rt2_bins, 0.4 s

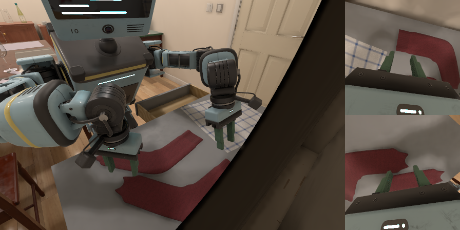R 559 -171 873, 0 -1 -100, -76 -65 1, 57. L 690 115 899, 32 -1 -95, -3 -100 0, 43. Base. Camera 847 -248 1253, -61 53 -58, 65 76 2

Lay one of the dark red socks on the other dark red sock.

0 153 128 109 127 128 107 135 168 126 96 127 99 125 173 128 128 128
